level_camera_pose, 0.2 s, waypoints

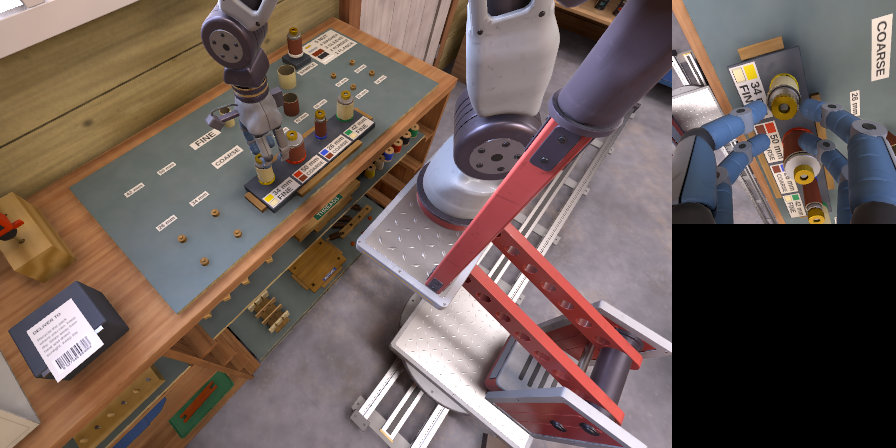R -141 508 464, 0 100 0, -57 0 82, 29, tips 18 -23 146, 18 22 146, -18 22 146, -18 -22 147. Base. Camera 1444, 1 87 49, 100 -1 0
R465627366500600500443500582029t500500500i500500500m500500500r500500500 B500500500

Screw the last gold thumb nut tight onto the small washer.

R463627367500600500414500551029
